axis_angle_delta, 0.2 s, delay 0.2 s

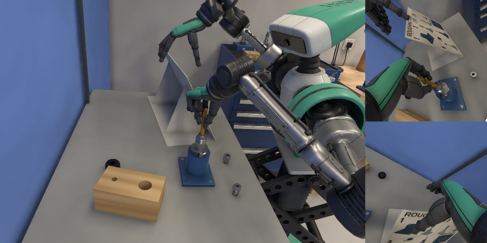R 494 52 1151, 0 0 -100, 100 0 0, 96, tips 15 -12 123, 21 106 124, 4 106 125, -13 107 122, -28 104 102. L 397 223 1040, 1 -6 -100, -50 87 -5, 6, tips 14 -35 125, 24 -57 126, 6 -56 125, -11 -43 56, -22 -41 51. Base. Camera 438 857 1392, 2 -87 -50, -99 -9 11

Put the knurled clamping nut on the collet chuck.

right position: 0.0 0.0 0.0
left position: 0.0 0.0 3.3; gripper: 3.4; thumb: 0.1 1.6 0.0; index: 0.0 -1.5 -0.1; middle: 0.0 -1.7 0.0; ring: 0.1 0.3 0.5; little: 0.0 0.1 0.3
